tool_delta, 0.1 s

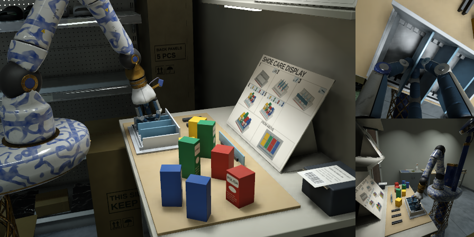R -112 471 1238, 23 97 12, 23 6 -97, 1, tips 0 -11 146, 6 3 146, -6 4 145. Base. Camera 1388, -1 35 94, 100 4 0

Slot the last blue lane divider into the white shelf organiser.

R500500499500500500499t500501499i499499499m501498498 B500500500
